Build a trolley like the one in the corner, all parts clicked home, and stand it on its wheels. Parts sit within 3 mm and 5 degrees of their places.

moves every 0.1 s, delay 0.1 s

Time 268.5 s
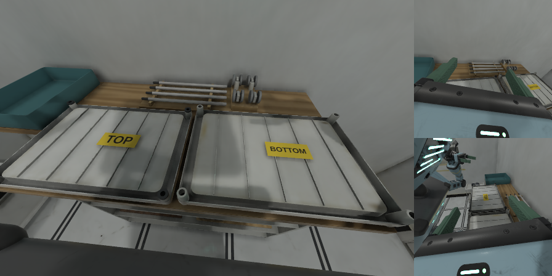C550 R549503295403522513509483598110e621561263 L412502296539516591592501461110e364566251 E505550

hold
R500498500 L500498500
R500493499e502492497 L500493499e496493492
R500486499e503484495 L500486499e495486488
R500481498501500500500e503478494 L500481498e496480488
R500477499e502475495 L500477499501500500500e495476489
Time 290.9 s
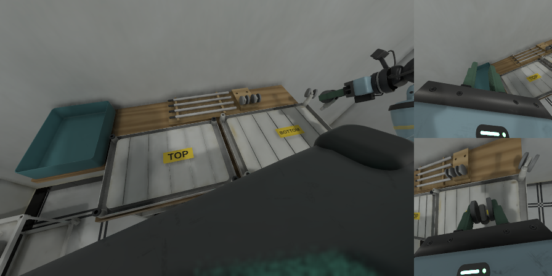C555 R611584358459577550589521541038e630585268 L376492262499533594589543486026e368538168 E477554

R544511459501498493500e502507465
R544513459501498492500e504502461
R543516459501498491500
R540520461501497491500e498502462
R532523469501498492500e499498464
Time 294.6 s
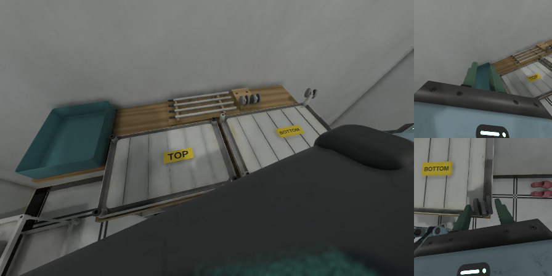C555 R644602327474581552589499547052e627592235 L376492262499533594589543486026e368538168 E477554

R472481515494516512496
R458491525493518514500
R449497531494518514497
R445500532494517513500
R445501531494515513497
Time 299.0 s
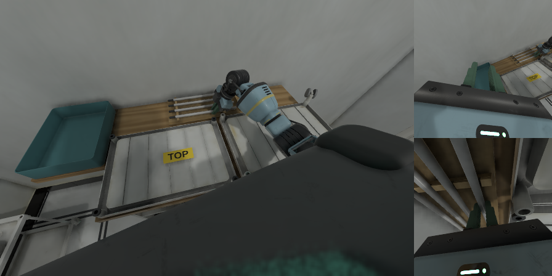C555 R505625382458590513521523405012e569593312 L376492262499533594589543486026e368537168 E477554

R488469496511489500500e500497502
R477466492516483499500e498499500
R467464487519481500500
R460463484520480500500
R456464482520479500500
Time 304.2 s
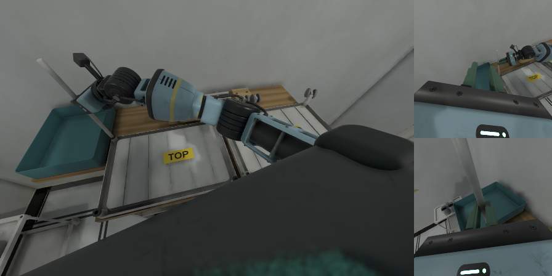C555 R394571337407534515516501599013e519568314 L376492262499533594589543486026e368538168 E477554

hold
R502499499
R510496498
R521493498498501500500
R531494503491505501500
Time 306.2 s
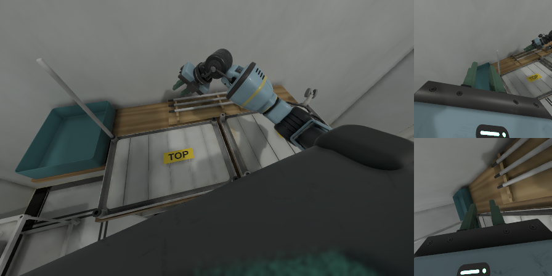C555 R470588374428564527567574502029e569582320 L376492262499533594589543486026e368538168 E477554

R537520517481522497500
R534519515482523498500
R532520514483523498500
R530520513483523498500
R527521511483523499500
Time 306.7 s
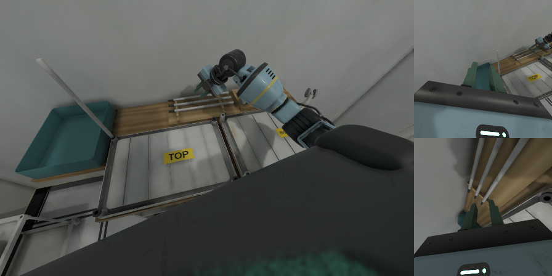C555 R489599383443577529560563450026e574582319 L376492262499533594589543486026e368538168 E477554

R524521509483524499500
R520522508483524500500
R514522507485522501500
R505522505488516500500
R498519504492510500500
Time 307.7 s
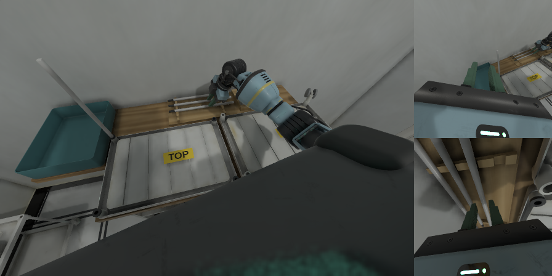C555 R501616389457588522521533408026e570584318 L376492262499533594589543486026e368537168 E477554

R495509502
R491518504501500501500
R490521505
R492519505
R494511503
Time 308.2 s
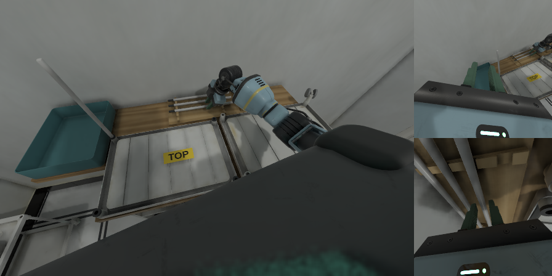C555 R497623391457587522521534408026e567585318 L376492262499533594589543486026e368538168 E477554

R497504501500500500474
hold
hold
hold
hold
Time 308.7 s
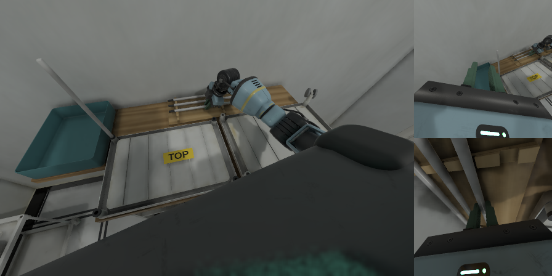C555 R496625392457587522521534408012e565585318 L376492262499533594589543486026e368538168 E477554

hold
R500490500502498500500
R498480499504496500500
R492475493510490502500
R486475484515483503500
R480475475518480504500
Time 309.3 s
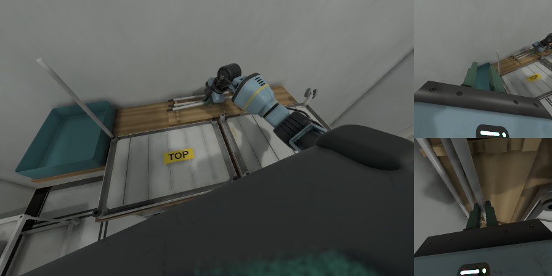C555 R494617389453584527530544415012e568585318 L376492262499533594589543486026e368538168 E477554

R476474470518480504500
R472475465518479504500
R470475463518479504500
R470476460518480504500
R469475458519479505500
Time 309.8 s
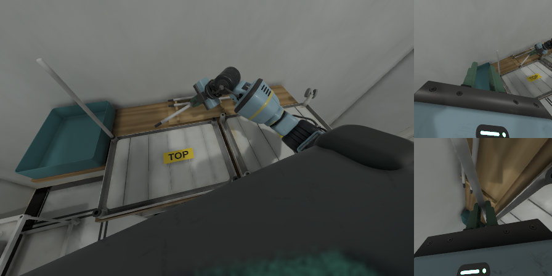C555 R480603371436569532552571452012e576589314 L376492262499533594589543486026e368538168 E477554

R468475457519479505500
R467475456518480505500
R467476455518480504500e494501500
R467476453519479504500e492499502
R467475453519480505500e488499503
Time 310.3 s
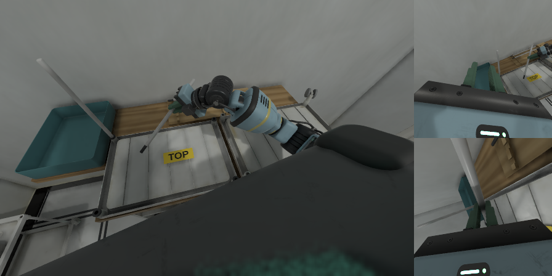C555 R463589346419553526555584502012e575592312 L376492262499533594589543486026e368538168 E477554

R467476452518480505500
R467476451519480505500
R467477451519480505500
R468478452519480505500
R469479451519480505500e475490508
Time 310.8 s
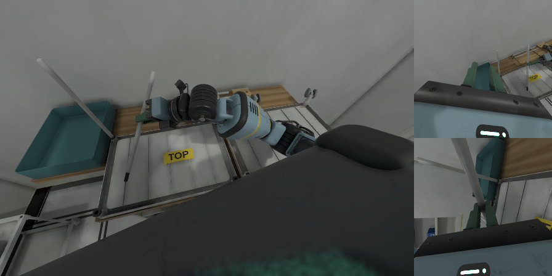C555 R445577320408538509537578550012e565591314 L376492262499533594589543486026e368538168 E477554

R469479451519480505500e473486509
R470480452519480505500e470485508
R471482452519481505500e468483507
R472483453519481504500e467481506
R473484455520481504500e467477505
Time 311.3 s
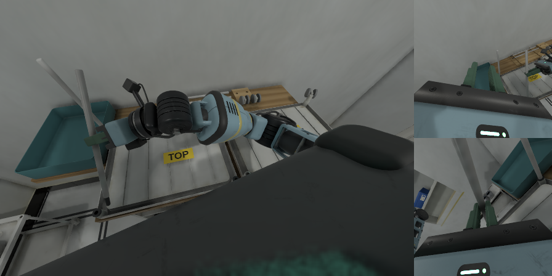C555 R429566292405529487506556583012e550584318 L376492262499533594589543486026e368537168 E477554

R473486455520480505500e466474504
R475489458520481505500e468472503
R478491461520481504500e470471502
R482495466520481504500e474471501
R486502471519482504500e478474500
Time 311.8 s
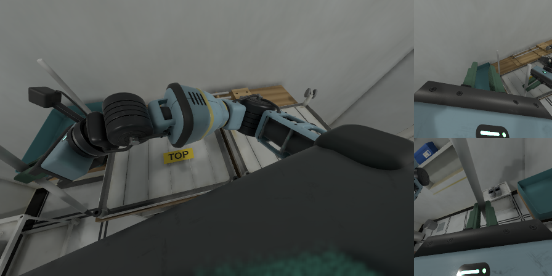C555 R416560269412531464469520593012e531570319 L376492262499533594589543486026e368538168 E477554

R491508482514486503500
R496511492509491502500
R500507498505495501500
R501502499
hold
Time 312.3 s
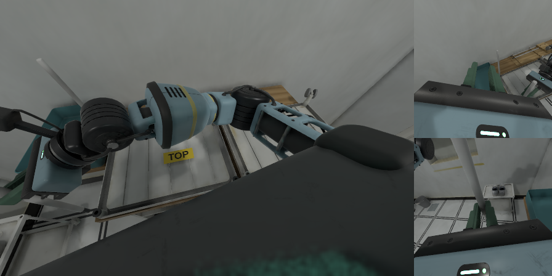C555 R412563262418535455451500587012e525562319 L376492262499533594589543486026e368538168 E477554

hold
hold
R500506500
R501511500499500499500
R501513501
R500512501500500500500
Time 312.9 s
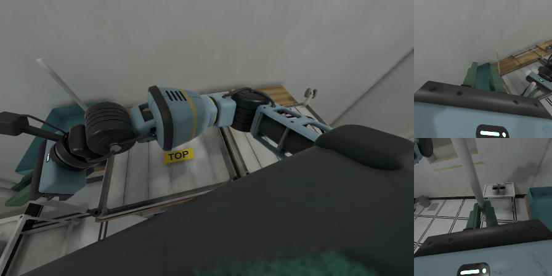C555 R413566262418535454452501587012e525564319 L376492262499533594589543486026e368538168 E477554

R500511500
R500510500
R500512500
R500515500
R501516500
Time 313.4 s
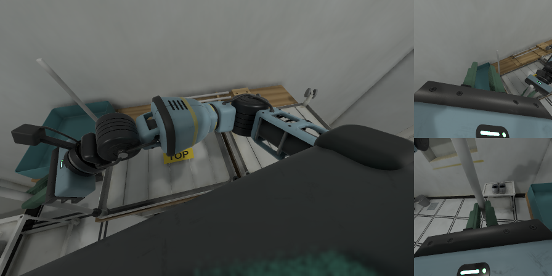C555 R413573262418535454452501588012e526568318 L376492262499533594589543486026e368538168 E477554

R501516500
R500514500
R500512500
R500514500
R499517500
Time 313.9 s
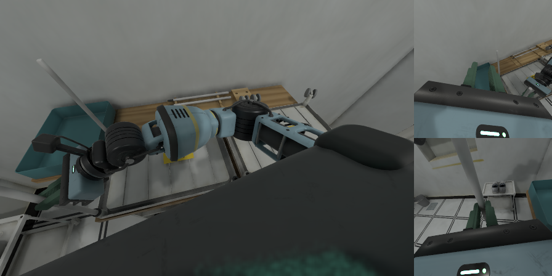C555 R413578263418534454452500588012e527572317 L376492262499533594589543486026e367538168 E477554

R499517500
hold
R499517500
hold
R499516500
R500509500501500498500
R500503500500500499520e501498501
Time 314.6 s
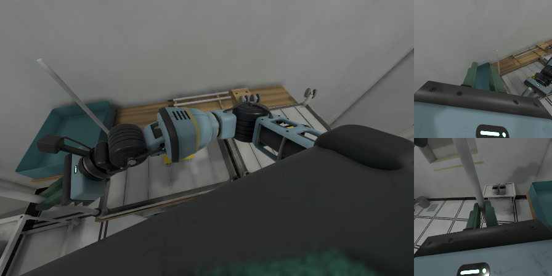C555 R412578263417532454452500588012e528573317 L376492262499533594589543486026e367538168 E477554

R500501500500500500500
hold
hold
R501498501
R509496505
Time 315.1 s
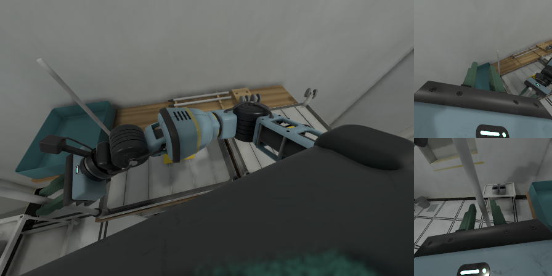C555 R413578263417531454452500588032e529573317 L376492262499533594589543486026e368538168 E477554

R519494511500501499500
R529494521498507497500
R536495531497513496503
R539500539496517495500
R540504544496519495504e549511504
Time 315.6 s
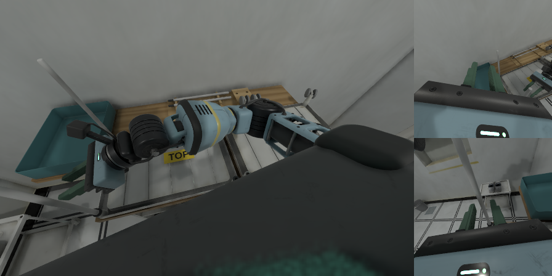C555 R425576272414534462461504592032e541574321 L376492262499533594589543486026e368538168 E477554

R541507546496519495500e550509502
R542509547495518495500e550506499
R542510547495518495500e550504496
R542510546495518495504e547500494
R543511546495517495500e547496493
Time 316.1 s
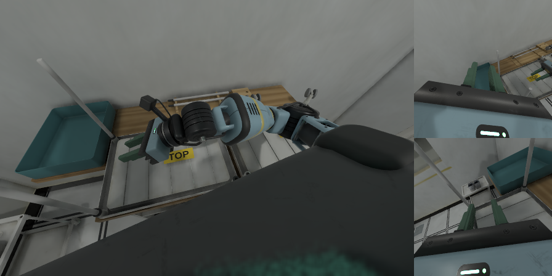C555 R447579297409540490495514599036e568578321 L376492262499533594589543486026e368538168 E477554

R543511546495517495500e545493493
R544511546495517494500
R544510546495516494503
R545510545495516493500
R545512543495516493500e534483489
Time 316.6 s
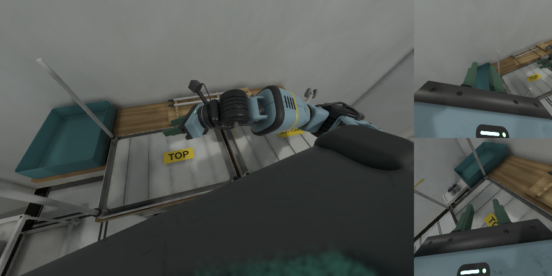C555 R470584322414550514528522593043e592574317 L376492262499533594589543486026e368537168 E477554

R546511543495516493500
R547511543494515493503
R547511542494515492500
R548510542495515491500
R548510541495515491500e516485493
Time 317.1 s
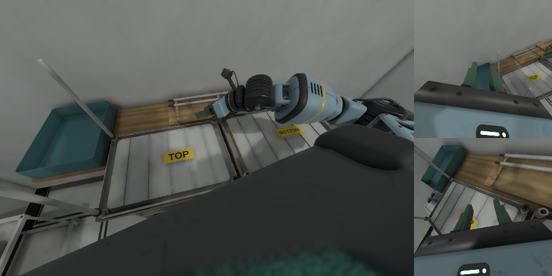C555 R495591346429563531557525578046e609566311 L376492262499533594589543486026e368538168 E477554

R548510540495516491504e513486494
R549511539495516490500e509489496
R549511538495516490500
R551511539495516489500
R550511538495516488500
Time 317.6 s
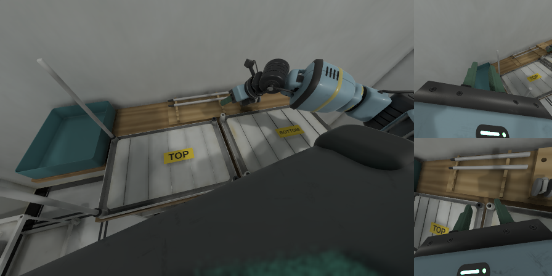C555 R522596368452577542581519556050e615559308 L376492262499533594589543486026e368538168 E477554

R550514538494518486500
R545516535495519486503
R529517526496515490500
R513517516498510494500
R504511508500505496500
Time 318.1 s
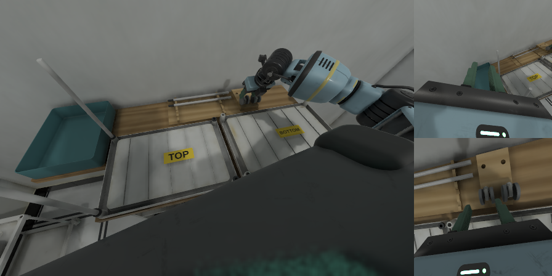C555 R545604387484588544596504527053e611560311 L376492262499533594589543486026e368538168 E477554

hold
R500500500500500500500
hold
hold
hold
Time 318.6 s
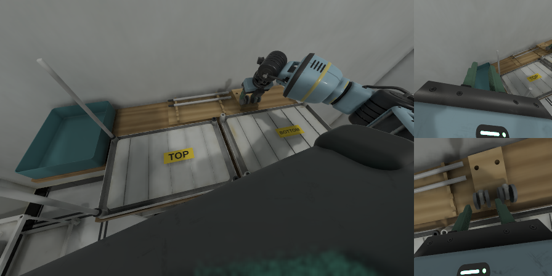C555 R546607389489589544597501522053e609561313 L376492262499533594589543486026e368538168 E477554

R498512505
R496524509e491506504
R495528511
R497523511500499500500
R498515506
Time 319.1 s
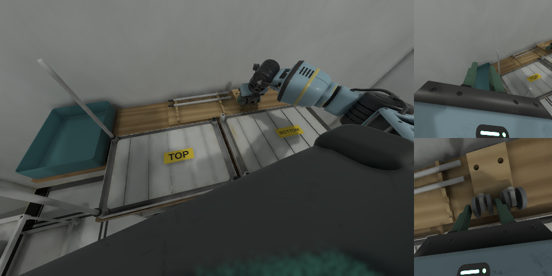C555 R545616393489589544597501523053e606564314 L376492262499533594589543486026e368538168 E477554

R499505503500500500460
R500500500500500500460
R500500500500500500460
R500500500500500500461
hold
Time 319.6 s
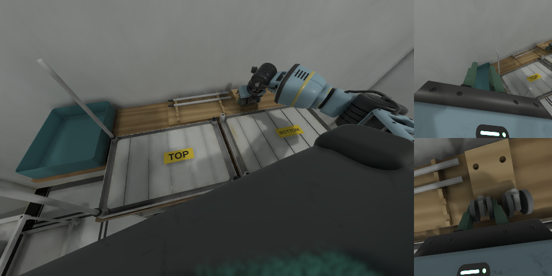C555 R545619394489589544597501523038e604565315 L376492262499533594589543486026e368538168 E477554

hold
R500489500
R497477498500499500500
R487470487500495500500
R474471473500489500500
R466474464499487500500
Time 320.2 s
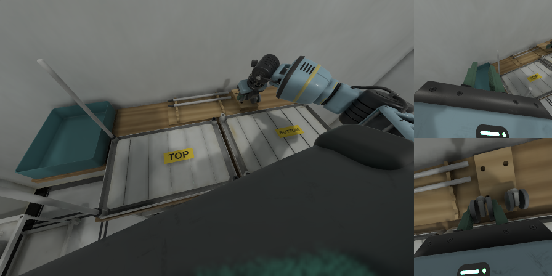C555 R541609390487589543596501528038e605563315 L376492262499533594589543486026e368538168 E477554

R461476459499487500500
R460479458499487499500
R462483460498487499500
R471495470498489500500e493499505
R483506483499492501500
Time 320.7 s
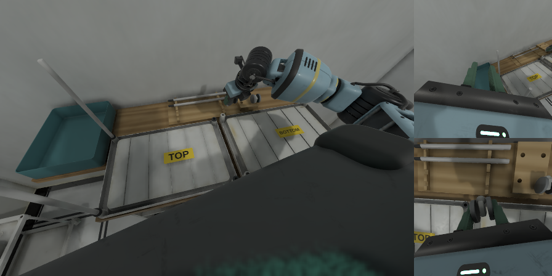C555 R521598368478590537586500551038e603561317 L376492262499533594589543486026e368538168 E477554

R493507493499496500500
R498502498
hold
hold
R500500500
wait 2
R500506499501500501500
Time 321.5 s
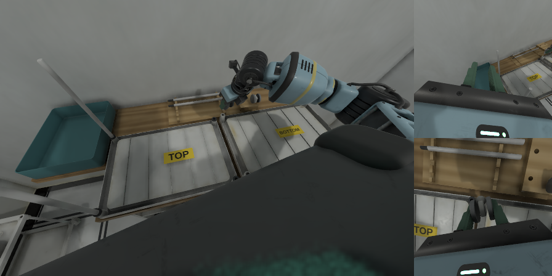C555 R518600365476591535583501555038e602561317 L376492262499533594589543486026e368538168 E477554

R500512499502500502500
R500514499
R500513500
R500513500
R500512500
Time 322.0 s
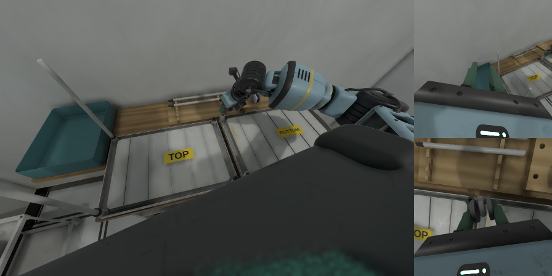C555 R518606365474589537583501555038e603563316 L376492262499533594589543486026e368538168 E477554

R501514500
R500516499
R500521500
R500520500
R501517500
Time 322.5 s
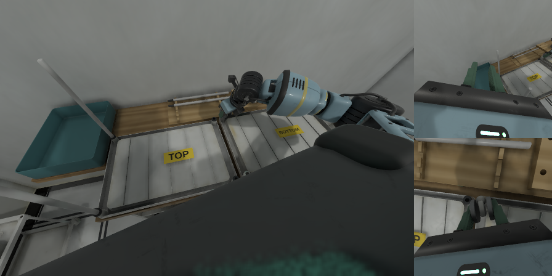C555 R518613365474589537583501555038e603566315 L376492262499533594589543486026e368538168 E477554

R501517499
hold
hold
R500509500500500500500
R500503500500500500514
